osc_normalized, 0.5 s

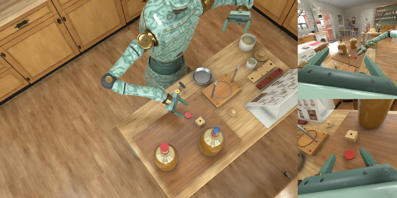R 517 -279 83, 67 42 -61, 52 -85 -1, 75. L 417 178 363, 45 -89 -7, -86 -41 -30, 110. Base. Camera 949 -731 1545, -39 20 -90, 62 78 -9

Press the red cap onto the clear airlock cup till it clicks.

[0.091, 0.044, -0.200, 0.000, 0.000, 0.000, -0.11, 0.000, 0.000, 0.000, 0.000, 0.000, 0.000, -1.00, 0.000, 0.000, 0.000]
